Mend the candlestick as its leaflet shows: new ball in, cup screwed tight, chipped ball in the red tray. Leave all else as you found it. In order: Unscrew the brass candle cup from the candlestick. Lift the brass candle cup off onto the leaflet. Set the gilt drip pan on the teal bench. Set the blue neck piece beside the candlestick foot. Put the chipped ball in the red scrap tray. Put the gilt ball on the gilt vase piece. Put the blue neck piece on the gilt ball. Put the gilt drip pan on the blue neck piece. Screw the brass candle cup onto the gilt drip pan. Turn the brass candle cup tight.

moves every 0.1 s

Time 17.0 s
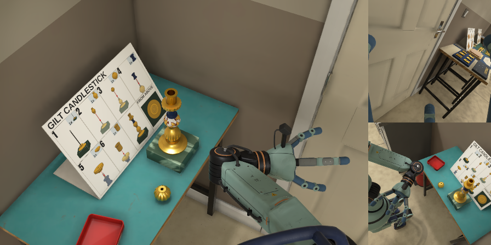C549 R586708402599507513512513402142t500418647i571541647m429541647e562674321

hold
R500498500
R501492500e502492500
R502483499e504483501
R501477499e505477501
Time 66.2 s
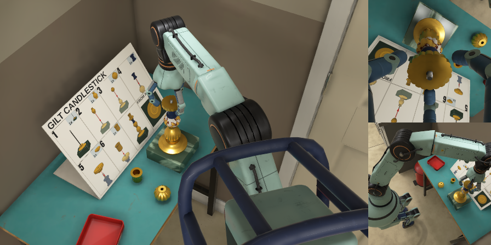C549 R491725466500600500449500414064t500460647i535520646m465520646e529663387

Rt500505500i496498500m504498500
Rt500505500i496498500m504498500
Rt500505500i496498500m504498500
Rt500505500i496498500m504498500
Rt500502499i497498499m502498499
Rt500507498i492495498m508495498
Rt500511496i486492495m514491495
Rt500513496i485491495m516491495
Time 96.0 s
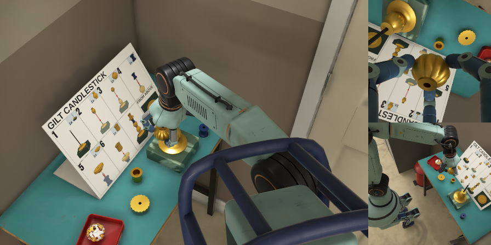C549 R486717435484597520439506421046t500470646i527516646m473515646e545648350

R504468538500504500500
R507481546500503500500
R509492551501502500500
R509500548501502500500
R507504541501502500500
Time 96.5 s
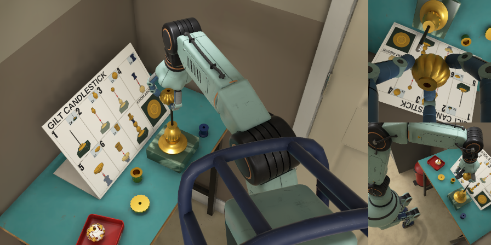C549 R490710460485597521435506424046t500469646i527516646m473515646e537652366

R505510526
R503514512
R501510504
hold
hold
hold
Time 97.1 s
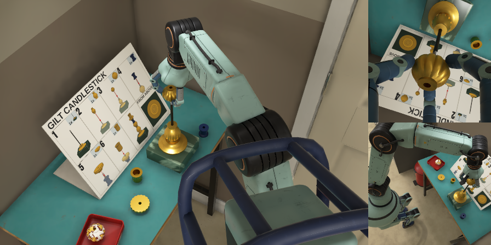C549 R491714466485597521435507424046t500469646i527516646m473515646e536654372

R500501499
R500503500
R499504500
R499505500
R500505500
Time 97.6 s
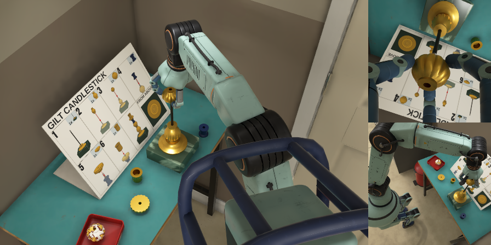C549 R491716466485596522435507424046t500469646i527516646m473515646e536654372

R501505500
hold
R500501500
hold
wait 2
R500509500
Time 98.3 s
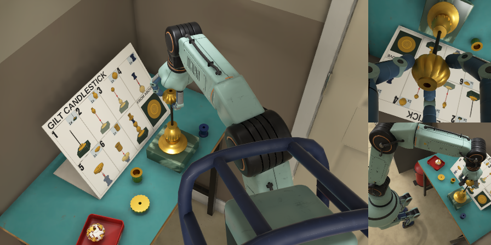C549 R491717466485597522435507424046t500469646i527516646m473515646e536654372

R500520500
R500526500
R500528500
R500529500
R500528500
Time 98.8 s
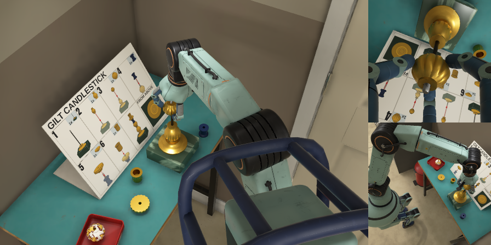C549 R491731466485597521435507424046t500469646i527516646m473515646e535655373

R500528499
R500526499
R500520500
R500513500t500509497i490493496m510493496
R500506500t500503499i497498499m504498499
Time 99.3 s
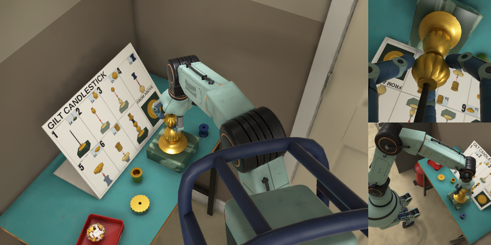C549 R491743466485596522435507424046t500469646i527516646m473515646e533656376

Rt500499500i501501500m499501500
Rt500497500i503502500m497502500
Rt500495500i504502500m496502500
Rt500492500i506503500m494504500
Rt500494500m495503500
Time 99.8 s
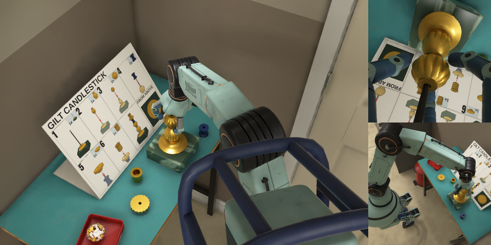C549 R491744466485596522435507424057t500463646i532519646m468518646e533656376

hold
hold
hold
R500488500
R500474500
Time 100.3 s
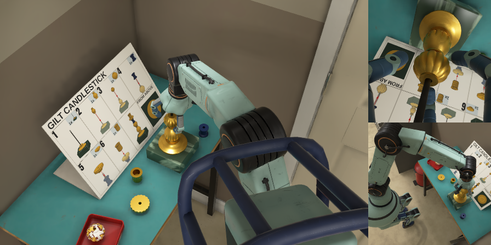C549 R491740466485597522435507424064t500460646i535520646m465520646e534656375

R500462500
R501455500
R502453501
R506456505499501499500
R520471516496501498500
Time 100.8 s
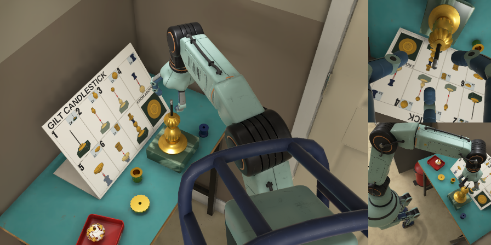C549 R494716467486597521434507425064t500460646i535520646m465520646e536654373

R534490527494501497500t500505500i496497500m505497500
R540506533493502496500t500501500i499499500m502499500
R538516531492502495500t500505499i493496499m507496499
R529530523494501495500t500504500i497498500m504498500
R520543516495501496500i497498501
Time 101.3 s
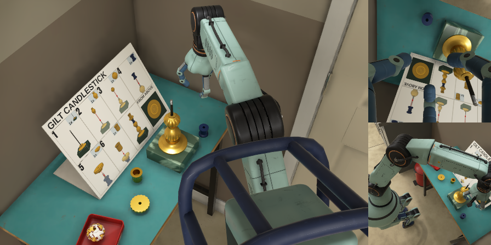C549 R512725482494599509433502426052t500466646i530517646m471517646e536662390

R512549509496501497500t500503501i497499501m503498501
R508552506497501497500t500503501i497498501
R506553505497501497500t500504499i495497499m505497499
R506552505497501498500t500501500i499500500m501500500
R505551504497501498500t500501500i499500500
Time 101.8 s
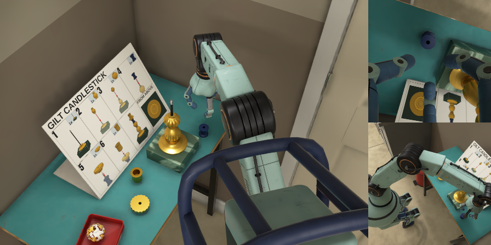C549 R516754485499600501432500427044t500470646i526515646m475515646e535669400

R504548503
R502537501499500499500
R500525500
R500512500
hold
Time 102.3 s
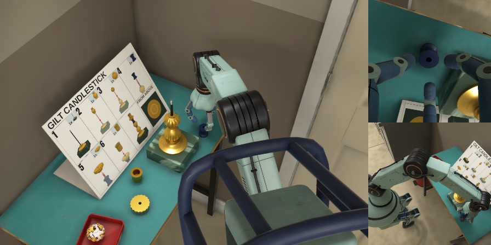C549 R517769485500600499432500427044t500470647i526515647m474515647e533674406

hold
R500500500
R500502500
R500508500
R500516500
R500522500
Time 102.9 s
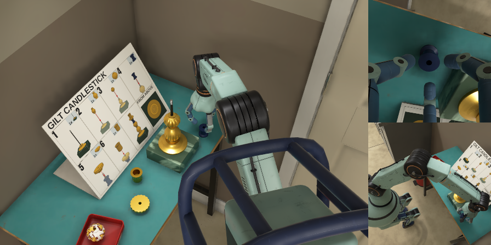C549 R517772485500600500432500427044t500470647i526515647m474515647e533675407

R501524501
R501519500
R500513500
R500506500
R500502500
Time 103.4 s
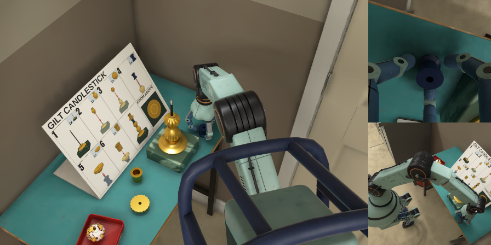C549 R517781486500600500432500427044t500470647i526515647m474515647e532678410

hold
Rt500505500i496497500m504497500
hold
Rt500505500i496497500m504497500
Rt500505500i496498500m504497500
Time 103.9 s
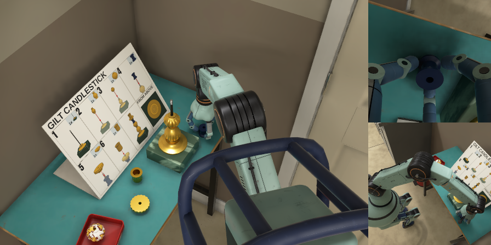C549 R517781486500600500432500427034t500475647i522512647m478513647e532678410

Rt500505500i496498500m504498500
Rt500505500i496498500m505498500
Rt500505500i496498500m505498500
Rt500505500i496498500m505497500
Rt500505500i496498500m504497500
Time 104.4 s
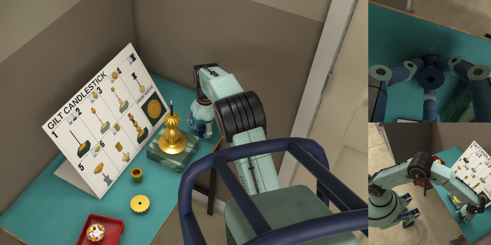C549 R517781486500600500432500427020t500483647i517510647m484509647e532678410

Rt500501500i495497500m501499500
Rt500504498i495497497m506497497
Rt500508496i489494494m511493494
Rt500509496m512493494
Rm511494494
Ri491494495
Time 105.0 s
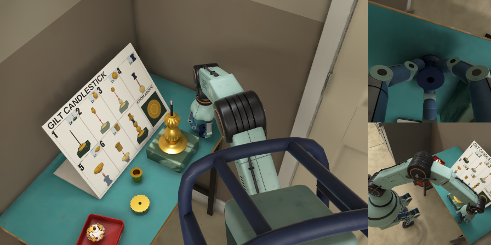C549 R517781486500600500432500427018t500484646i515509646m485509647e532678410

hold
Rm510494495
R500498500
R500489500
R500477500
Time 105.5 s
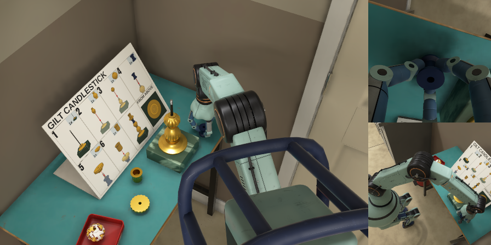C549 R517779486500600500432500427018t500484646i516509646m485509646e532678409

R500465500
R499456499
R498452498500499500500
R497450498500497500500t500509495i489494494m511493494
R496450497500496500500t500510495i487493493m512492493
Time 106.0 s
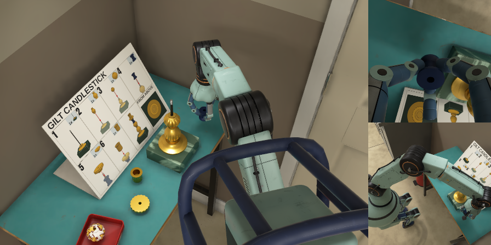C549 R517755485500600500433500426018t500484646i515509646m485509646e534671402

R495451497500495500500t500511494i486492492m514491492
R494451496499495500500
R494451496499495500500t500511495
R495451496500495500500
R493452495500495500500
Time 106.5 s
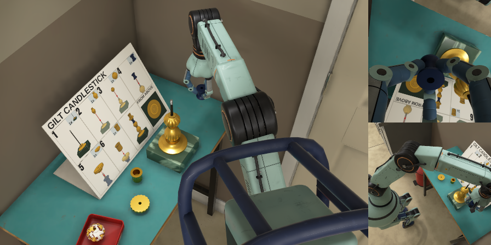C549 R514728483500600501440501420017t500484646i515509646m485508646e535667398

R486456490499495500500
R477464484499495500500
R468477478500496500500
R463488473500497500500
R465498474499497500500
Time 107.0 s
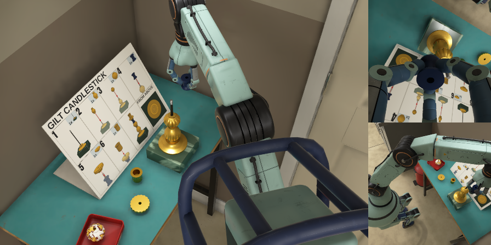C549 R500711473500600501447501415017t500484646i515509646m485508646e531665393

R470504478499497501500
R481511487
R491513494
R497510498500500500500
hold
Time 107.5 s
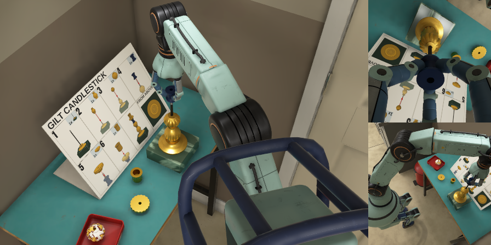C549 R491716466500600500449500414017t500484646i515509646m485508646e529663388

hold
hold
R500501500
R500503500
R500504500
R500504501
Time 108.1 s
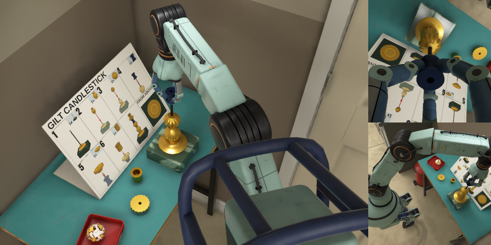C549 R491717466500600500449500414017t500484646i515509646m485508646e529663388

R500504500i487491493
R500504500
R500503500
R500502500
hold
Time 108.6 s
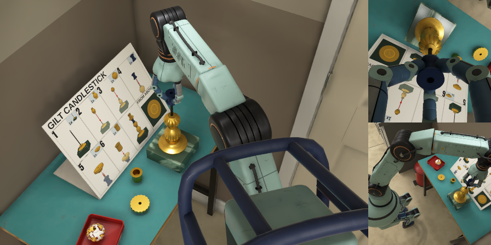C549 R491719466500600500449500414017t500484646i515509646m485508646e529663388

hold
R500510500
R500521500
R500528500
R500528500
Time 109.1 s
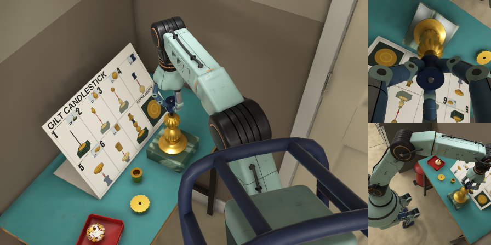C549 R491728466500600500449500414017t500484646i515508646m485508646e529663387

R500522500
R500514500t500509496i490493495m511493494
R501507500t500503499i497498499m504498499
R500502500t500499500i501501500m499501500
Rt500497500i503502500m497502500
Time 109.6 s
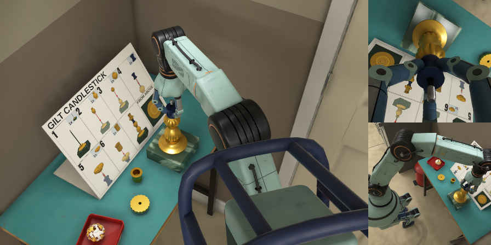C549 R491733466500600500449500414021t500482646i517509646m484509647e528663387

Rt500495500i504502500m496502500
Rt500486500i511506500m488506500
Rt500489500i508505500m491505500
hold
hold
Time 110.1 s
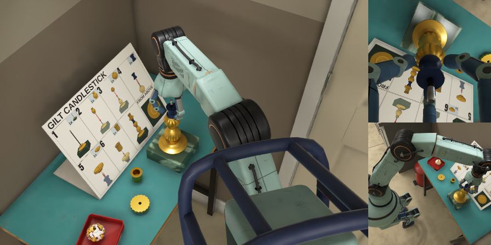C549 R491733466500600500449500414044t500470646i526515646m474515647e528663387

hold
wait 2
R500489500
R500476500
R500465500
R499460496500499500500
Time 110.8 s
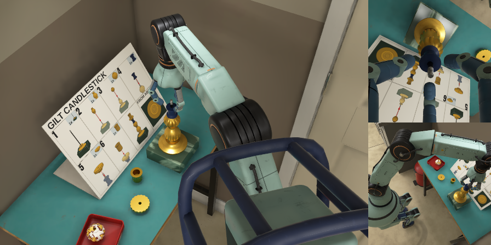C549 R491722466500600500449500414044t500470646i526515646m474515647e529663387

R492470482500496500500
R483485466500492500500
R479495457499490500500
R479502456499490500500t500494500i506503500m494503500
R480511458500490500500t500488500i511506500m489506500
